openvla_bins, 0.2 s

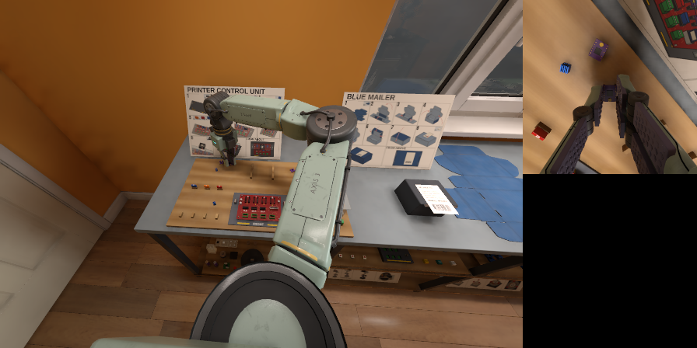R -136 -54 742, 0 67 74, 73 -51 46, 14. Base. Head 4 48. Camera 568, 0 -67 -74

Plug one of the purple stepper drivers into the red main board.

148 139 104 129 146 148 0 128 128 128 128 128
